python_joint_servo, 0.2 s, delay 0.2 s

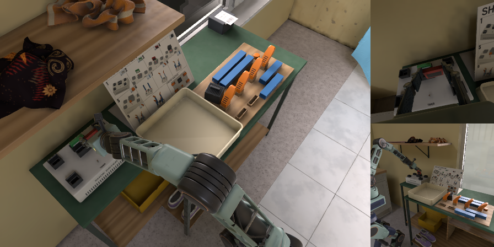R joints -18 33 -14 97 128 0 62, 757 65 203, 78 0 -63, 0 -100 0, 58. Torso joints 313. Base. Camera 148 240 1095, 35 -41 -84, -76 -65 0
arm.servo_j([-0.310, 0.575, -0.246, 1.696, 2.230, 0.007, 1.076])
arm.gripper.move(0.058)
torso.move(0.313)
base.move(0.000, 0.000, 0.000)

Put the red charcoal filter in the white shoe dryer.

arm.servo_j([-0.394, 0.663, -0.284, 1.600, 2.256, -0.022, 1.122])
arm.gripper.move(0.048)
